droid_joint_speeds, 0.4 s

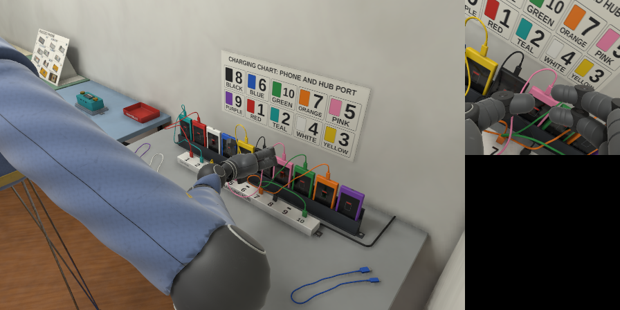R joints 33 70 -80 121 39 -31 118, 746 -351 1061, 96 16 -24, 26 -86 44, 17, tips 0 -21 159, 15 19 160, -15 19 160. Torso joints 913. Base. Camera 35 -951 1661, 58 61 -54, 72 -69 1

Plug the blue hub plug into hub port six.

[0.23, 0.50, 0.07, -0.12, -0.97, 0.37, -0.76, 0.88, 0.000, 0.000, 0.000, 0.000, 0.000, 0.000, 0.000, 0.000, 0.000, 0.000, 0.000, 0.000, 0.000]
